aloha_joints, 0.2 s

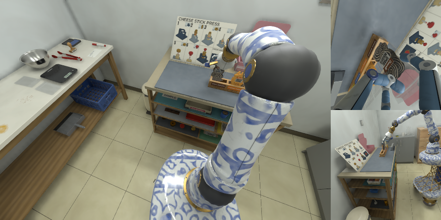R joints 12 18 0 97 -5 31 9, 632 -133 983, 54 -16 -83, 79 -25 56, 62, tips 0 28 102, 39 22 147, -39 22 147. Torso joints 422. Base. Camera 12 154 1436, 58 2 -82, 4 -100 0
[0.210, 0.309, 0.002, 1.690, -0.090, 0.549, 0.163, 0.44, 0.000, 0.028, 0.102, 0.039, 0.022, 0.147, -0.039, 0.022, 0.147, 0.422, 0.000, 0.000, 0.000]

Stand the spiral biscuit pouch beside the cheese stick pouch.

[0.250, 0.332, -0.012, 1.768, -0.106, 0.320, 0.130, 0.42, 0.000, 0.028, 0.102, 0.037, 0.021, 0.146, -0.038, 0.021, 0.146, 0.422, 0.000, 0.000, 0.000]
